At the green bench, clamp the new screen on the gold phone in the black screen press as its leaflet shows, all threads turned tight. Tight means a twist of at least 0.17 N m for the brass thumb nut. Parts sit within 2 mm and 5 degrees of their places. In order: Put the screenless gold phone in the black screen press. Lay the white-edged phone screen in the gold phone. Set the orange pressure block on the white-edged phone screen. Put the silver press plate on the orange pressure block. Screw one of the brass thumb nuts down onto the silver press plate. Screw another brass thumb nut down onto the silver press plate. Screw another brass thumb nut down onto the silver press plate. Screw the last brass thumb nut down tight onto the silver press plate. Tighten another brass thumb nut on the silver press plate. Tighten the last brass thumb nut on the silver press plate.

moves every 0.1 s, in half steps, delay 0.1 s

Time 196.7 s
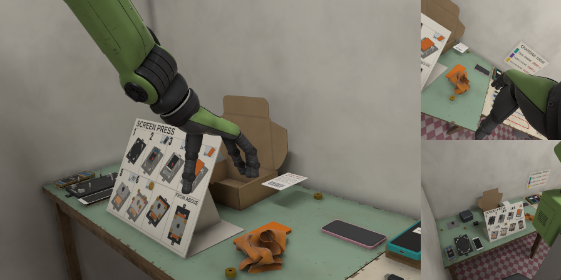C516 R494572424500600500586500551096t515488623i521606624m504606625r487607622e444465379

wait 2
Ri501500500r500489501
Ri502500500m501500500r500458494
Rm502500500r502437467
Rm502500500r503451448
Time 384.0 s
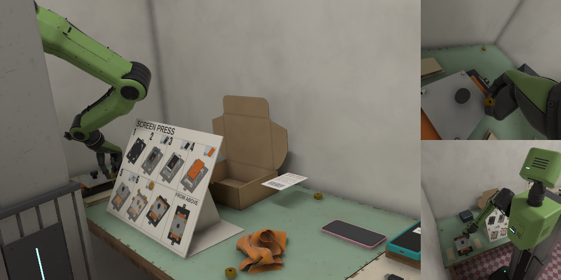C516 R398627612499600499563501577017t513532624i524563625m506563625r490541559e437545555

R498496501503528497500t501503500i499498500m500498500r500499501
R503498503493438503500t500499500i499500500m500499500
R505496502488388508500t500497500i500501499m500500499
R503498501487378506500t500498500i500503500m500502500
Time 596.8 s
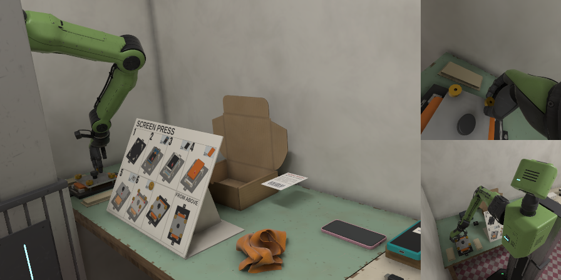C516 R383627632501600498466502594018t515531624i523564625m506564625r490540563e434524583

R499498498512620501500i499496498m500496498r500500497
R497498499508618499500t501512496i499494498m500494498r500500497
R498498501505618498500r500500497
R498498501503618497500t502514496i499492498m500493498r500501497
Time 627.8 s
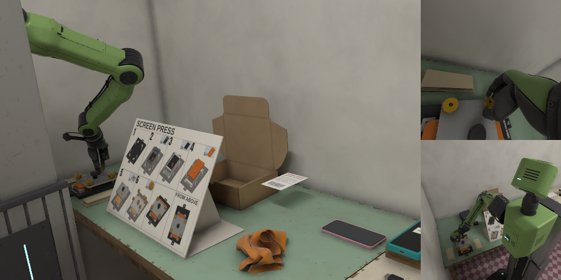C516 R383627632501600500473500596029t515525625i524569625m507568625r490540565e434527579

R500498500501430502500i499495500m500495500
Rt499505500i500495500m500495500
R502500499t499500500i500495500m500495500
Ri500495500m499500500
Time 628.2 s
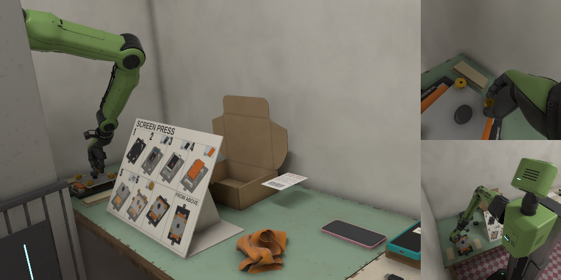C516 R383627632500600500436500577021t516529625i524564626m507564625r490540566e434523583

Rt500506498i500497499m500497498
Rt501518495i499493497m499492496r500501498
Rt503527490i498488495m499487494r500500497
R500500500t502521493i498490496m499489496r500500497
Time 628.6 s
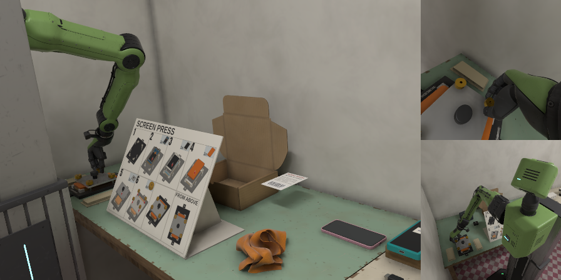C516 R383627632500600500437500577017t515531624i524562625m506564625r490541565e434523583

Ri498490497m500489496r500500497
R499500503500502500500t502522492i498489496m500488495r500500497
R499500503497514499500t503525491i498487496m500487495r500500497
R498500501497528499500t503528489i497486495m500486494r500501497
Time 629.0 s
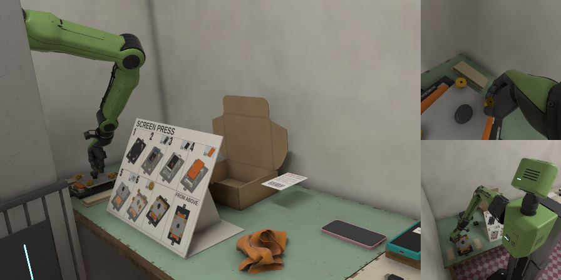C516 R383627632500600500437500578017t515531624i524562625m506563625r490540561e434523582

R500500500497534499500r500501497
R501498502499536498500m499485494r500501497
R503498501502536499500i498488496r500501498
R504500500502538499500
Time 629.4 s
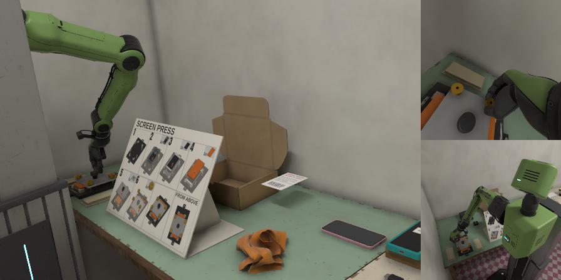C516 R382627631501600498455502589016t514531624i524560625m506564625r490541557e434524582

R504500500503538501500
R504498500503536501500
R504498500502522499500t508528489m500484493r500501499
hold
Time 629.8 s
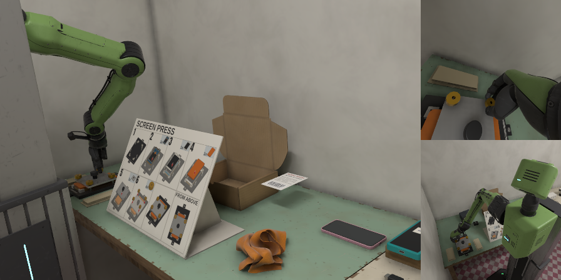C516 R382627631500600500479500598015t511532624i525560625m505564626r490542556e434529578

R502500499500502500500
Rt510528489i497488495
hold
Rt508522492i497491496m500488495
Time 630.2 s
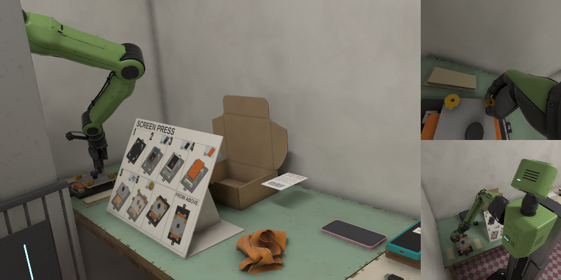C516 R382627631500600500482500598015t512532624i525560625m506563625r490543556e434530578

Rt502508498i499497499m500496498
Rt500499500i500501500m500501500
Rt500498500i500502500m500502500
Rt500497500i500503500m500503500
Rt500496500i500503500m500504500
Rt502496500i500504500r500498504
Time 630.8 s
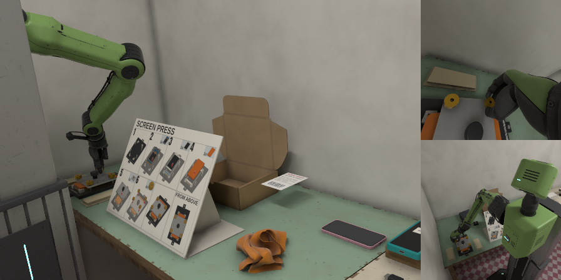C516 R383627631500600500482500598021t511529624i525564625m506566626r490543556e434530578

Rt503498500i499504500m500501500r500499505
Rt503499500i499502500m500499499r500499505
Rr500499506
Rm500499500
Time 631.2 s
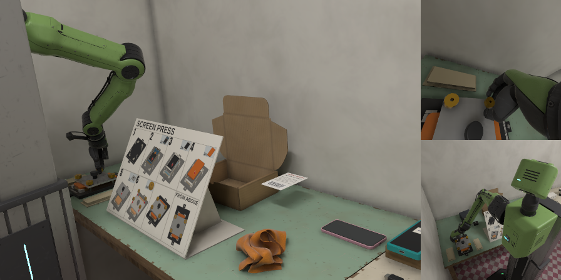C516 R383627631500600500483500598028t514526624i524568625m506569625r490542560e434530578

R500498500500488500500r500499504
R500498500497468499500
R501500502497462499500t501504500i500496500m500495500
hold
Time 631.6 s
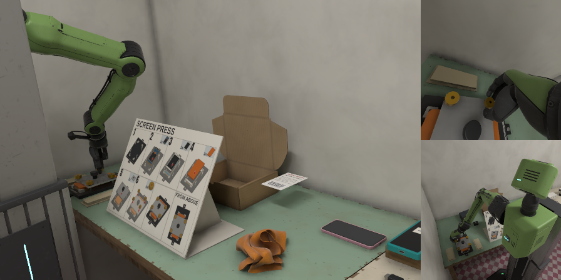C516 R383627631500600499473501596028t514526624i524568625m506568625r490540566e434527580

R500500500500494500500i500496500m500495500
Rt500503500i500496500m500499500
Rt500499500i500495500
Rt500504499i499498499m500496498
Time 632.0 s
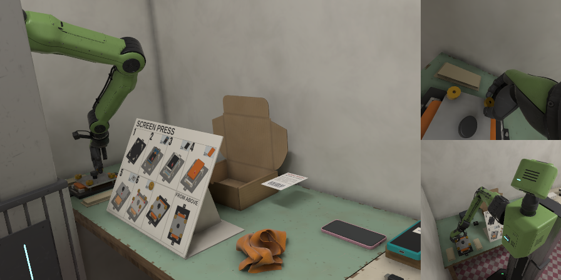C516 R383627632501600499463502593020t515529624i524564626m506564626r490540566e434525581

Rt502515495i499494497m500490496r500500497
Rt503524491i498489495m500487494
Rt502519494i499491497m500490496r500500497
R499498498t501517495r500500497
R499498498500508500500
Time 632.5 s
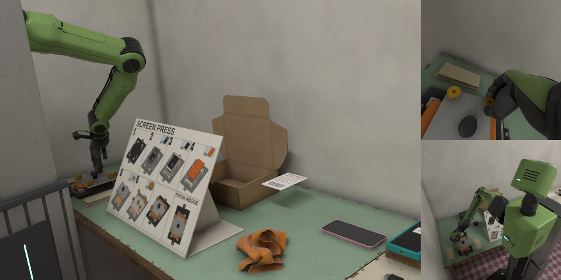C516 R383627632501600499464502593017t515531623i524563624m507563625r490540563e434526581

R499498498503520501500m499490496r500500497
R499498498503532501500r500501497
R499498498503536501500
R499498498503536501500t504517494r500501498
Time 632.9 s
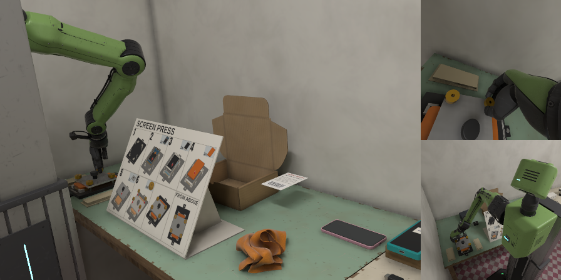C516 R383627632500600500479500598017t513532624i524562625m506563625r490541559e434529578

R499498498503536501500t505520493i498491497m500487495r500501498
R501500497504536500500t507523492i497490497m499485494
R501498497504536498500t508525490i497488496m499483492r500501499
R501498497502530499500t510525490r500501499
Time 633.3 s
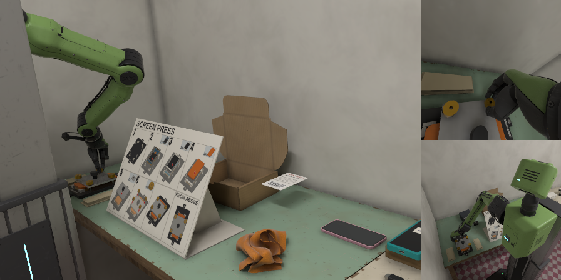C516 R382627631500600502500498600016t510532623i524562624m506564626r490542557e434535575

hold
R497498499t511524490i497486495m500486493
hold
hold
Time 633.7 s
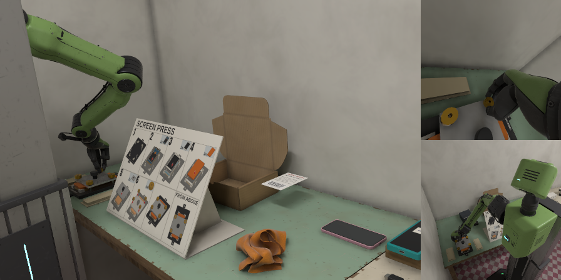C516 R383627631500600503514497599015t511532623i524563625m506562625r490543556e432538573

R497498499t506513496i498493498m499493497
Rt499500500i501500500m499500500
Rt500499500i500502500m500502500
Rt500498500i500503500m500503500
Rt501497500i500503500m500503500
hold
R500500500
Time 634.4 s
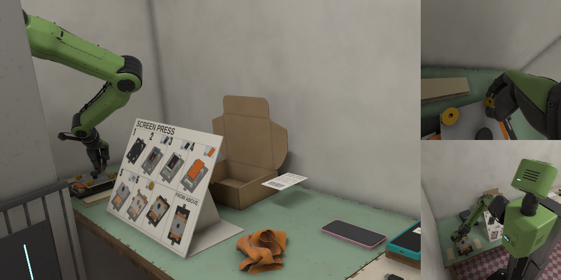C516 R383627631500600503513497599022t510530623i524566625m506566625r490543556e432538573

Rt502498501i499500500m500501500r500499503
R502500499500498500500t503498501i499501500m500501500r500498506
R500500500498478501500t503498501m500501500r500497507
R500500500497462499500t503504500i500496500m500496500r500499507
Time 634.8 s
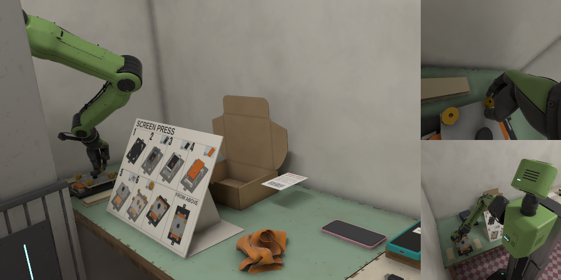C516 R383627631500600503512497599026t513527624i524568625m506567625r490541560e433538573

R500500500497468499500t502505500m500495500
Ri500495500m500495500
Rt500499500i500499500m500499500r500500501
Rt501510497i499495498m500495497r500500499
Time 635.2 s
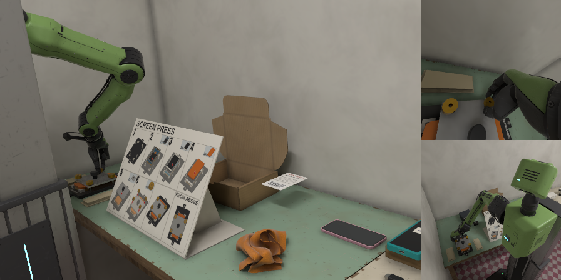C516 R383627632500600501494499600021t515529624i524565626m506564626r490541566e434532576

Rt502521493i498489496m500490495r500500497
Rt503528489i498485495m500486493
Rr500500497
R497498499500502500500r500500497
R497498499503514501500
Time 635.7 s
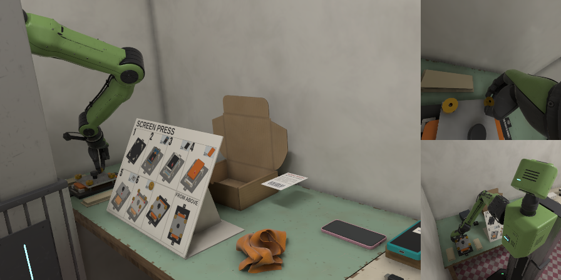C516 R383627631500600501494499600016t514532623i525564625m506563624r490541563e434533576

R497498499503528501500r500501497
R497498499503534501500
R497498499502536499500
R497498499502536499500t506526490m499486495r500501497
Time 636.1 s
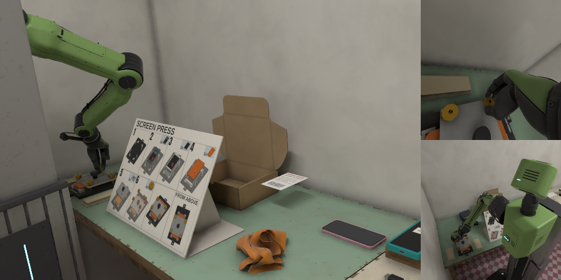C516 R383627631500600502510498599016t513532623i525563625m507563624r490541559e433537573

R499498498502536499500
R500498500502536499500t507518494i497491497m499489496
R500498500502534499500t508520493i497490497m499487495r500501499
R500498500500522500500t509523491i497489496m499485493
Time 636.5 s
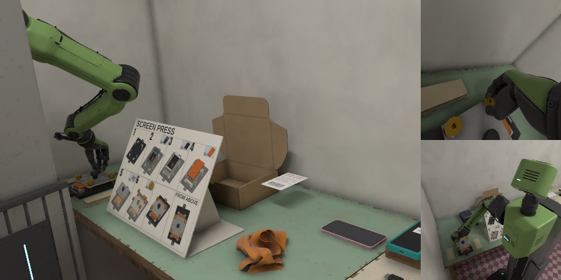C516 R382627631501600504535496594016t511533623i525562625m507564625r490542556e429545570

Rt510525490i497487496m499484493
hold
Rt511526490
R501500497499502498500t509520493i498491497m499488495
Rt503507498i499497499m499496498
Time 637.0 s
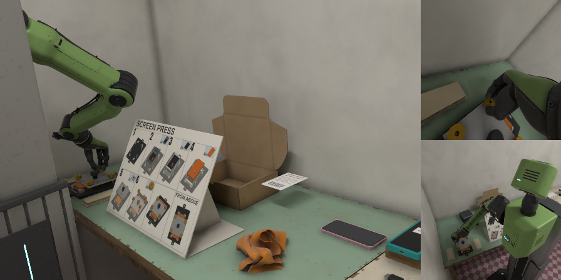C516 R382627631501600504543496590016t511533623i525562625m507564626r490543556e427548569

R500500500500502500500t500499500i500501500m500501500
Rt500498500i500502500m500502500
Rt501497500i500503500m500503500
Rt501497500i500503500m500503500
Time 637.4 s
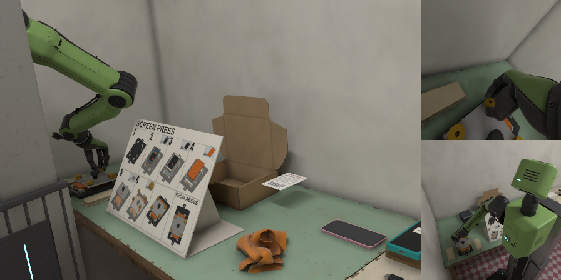C516 R382627631502600504544495590021t511530623i525564625m507567626r490543556e427548569

Rm500501500
Rt501498500r500499502
Rt502498501i499501500r500499505
Rt503498501r500499505
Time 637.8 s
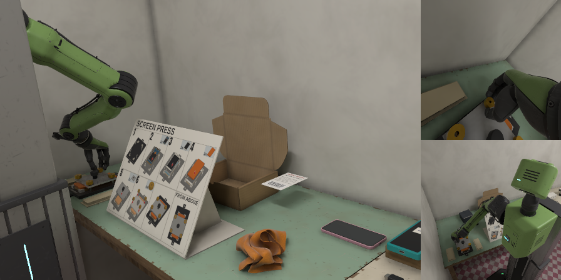C516 R383627631502600504544496590025t512527623i525567625m507568626r490543557e427549569

Rr500499505
Rm499500500r500499505
Rr500499504
Rt501500500
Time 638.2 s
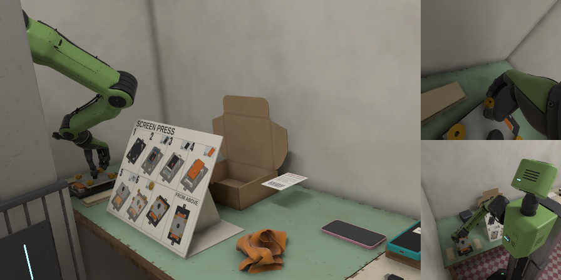C516 R382627631502600504544496590027t514526624i524567625m506568626r490541564e427549569

Rr500499501
R500500500500496500500i500501500
R500500500498478501500
R498500501498460501500t500504500i500495500m500495500r500500501
R499500498498468501500t500505500m500494500
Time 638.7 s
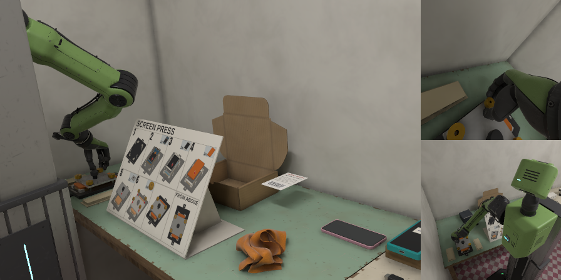C516 R382627632501600504539496592028t515526624i524568625m506568626r490540565e428547569

Ri500494500m500494500
Rt500504500i500494500m500499499
R497498499500500500500t500504499i499497499m500496498
Rt501515495i498492497m500490496r500500497
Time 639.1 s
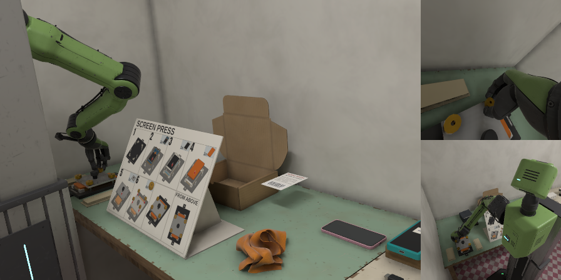C516 R382627632500600504525496597019t515530625i525563626m506565626r490540566e431543571

Rt503525490i497487495m500485494
R499500498r500500497
Rt503518494i498491497m499488496r500500497
Rm499488495r500500497
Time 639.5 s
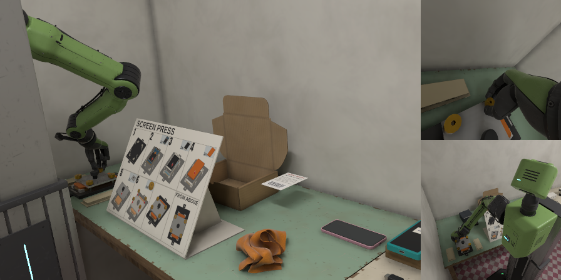C516 R382627631500600503525497597016t515532624i524562625m507564626r490540563e430543571

R499498498500502500500t503519493i498490496m499487495r500500497
R500498500500514500500t503518494m500488495r500501497
R502500499502528499500t503520493r500501497
R503498497502536499500t503523491i498489496m500486494r500501497
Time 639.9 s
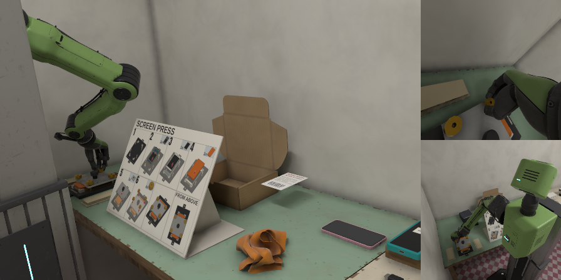C516 R382627632501600504531496595017t515532624i524562625m506564626r490541559e430544570

R503498497501536497500t504526490i498488496m499485493r500501498
R505500496501536497500t504526489i498487495m499483492
R507500495501538497500i498488496r500501499
R508498494502538499500m499482492r500501499
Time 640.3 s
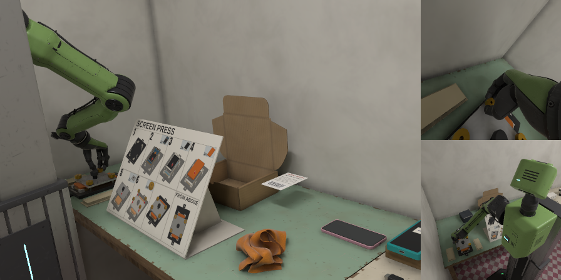C516 R382627632502600504553495584015t515533623i524560625m507565626r490542556e425551568

R508498492501536497500
R509500491499524498500
hold
R511500491499504498500t508525490i497490496m498480491
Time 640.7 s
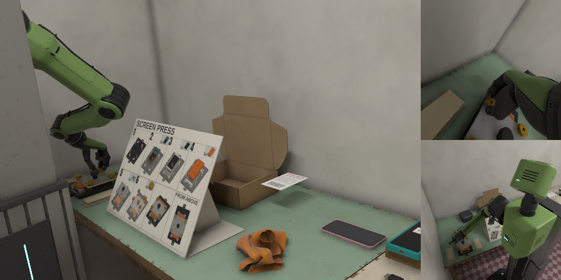C516 R382627632503600505569495573015t512533623i524559625m507566626r490543556e420556568

hold
R509500491t506519493i498492497m499485493
R505500496t501507498i499497499m501496498
R504500498t499499500i499500500m501502501
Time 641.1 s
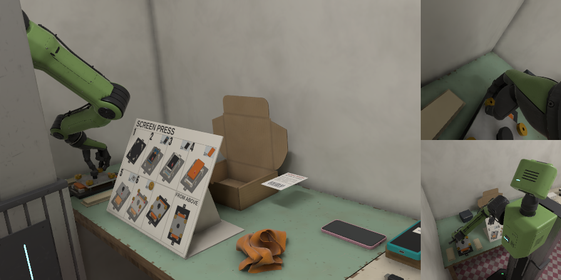C516 R382627632503600505569495572015t513533623i525560625m506565626r490543556e420556568

R502500499t499498500i499502500m501503500
R504500498t500497500i500503500m500503500
Rt500497500i500503500m500504500
Rm500502500
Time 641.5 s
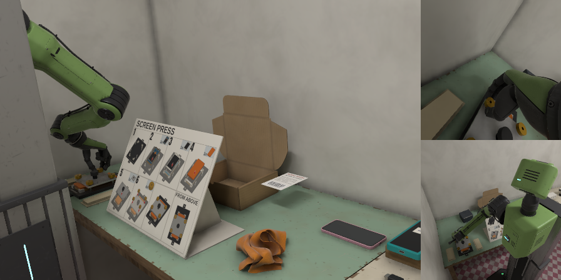C516 R382627632504600504570495572022t512529624i525564625m507569626r490543556e419557568

hold
R498498501t501499500i500502500m500499500r500499503
R500498500500494500500t502498501i499502500m500499500r500498506
R502500499498470501500t502498501i499502500m500499499r500498508
R503500497498446501500t502498500m500499499r500499506
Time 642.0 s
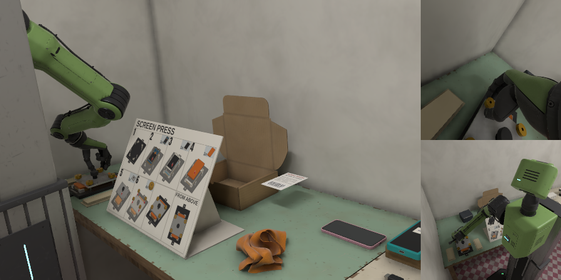C516 R382627632504600504567494574027t513527624i524567625m507570626r490541560e419557568

R501500497496432502500t501499500r500499504
R499500498497432503500t501505500i500496500m500495500
R497500499499456503500t501504500i500495500
R497500499498482501500t500505500i500495500m500495500r500500501
